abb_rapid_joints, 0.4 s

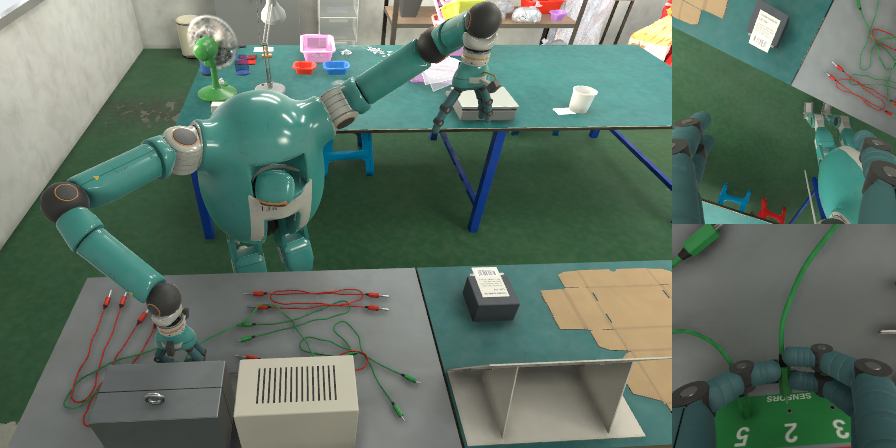R joints 83 84 -95 104 87 -57 -24, 445 -388 47, 8 -3 -100, 44 90 1, 2, tips 0 -11 129, 12 7 130, -12 10 131. L joints 155 84 -112 79 -57 116 -66, 398 382 522, 0 0 -100, 0 -100 0, 126, tips 0 75 145, 12 -74 147, -12 -74 147. Torso joints 470. Base. Camera 1158 -351 1052, -67 35 -65, 45 89 2
T_ROB_R: MoveAbsJ [83.0,83.5,-95.1,103.9,86.5,-57.4,-23.9], vmax, fine, tool0;
T_ROB_R: g_MoveTo 2.4;
T_ROB_R: Set_thumb [0.0,-10.8,128.7];
T_ROB_R: Set_index [11.5,7.0,130.3];
T_ROB_R: Set_middle [-11.5,10.3,130.8];
T_ROB_L: MoveAbsJ [154.9,84.1,-111.9,78.6,-57.2,115.6,-66.1], vmax, fine, tool0;
T_ROB_L: g_MoveTo 126.1;
T_ROB_L: Set_thumb [0.0,75.1,145.4];
T_ROB_L: Set_index [11.5,-74.1,146.5];
T_ROB_L: Set_middle [-11.5,-74.1,146.5];
Set_torso [469.9];
Set_base [0.0,0.0,0.0];

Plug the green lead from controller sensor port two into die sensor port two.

T_ROB_R: MoveAbsJ [82.3,82.0,-95.9,101.8,86.2,-56.1,-25.4], vmax, fine, tool0;
T_ROB_R: g_MoveTo 0.0;
T_ROB_R: Set_thumb [0.0,7.2,115.7];
T_ROB_R: Set_index [11.5,-9.0,120.4];
T_ROB_R: Set_middle [-11.5,-6.6,120.8];
T_ROB_L: MoveAbsJ [154.4,84.0,-112.0,78.6,-57.2,115.3,-66.3], vmax, fine, tool0;
Set_torso [471.1];
Set_base [0.1,-0.1,0.0];
